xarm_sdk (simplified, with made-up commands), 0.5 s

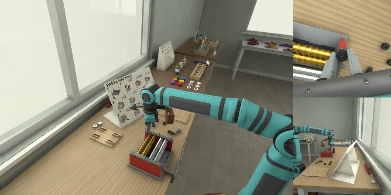R 616 -70 111, 1 0 -100, 48 -88 1, 24. Base. Camera 358 576 740, 34 -78 -53, -90 -43 6
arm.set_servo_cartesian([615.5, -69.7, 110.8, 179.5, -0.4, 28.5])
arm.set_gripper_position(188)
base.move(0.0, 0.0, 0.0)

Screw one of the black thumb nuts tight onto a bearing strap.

arm.set_servo_cartesian([614.9, -69.8, 111.0, 179.6, -0.5, 26.4])
arm.set_gripper_position(273)
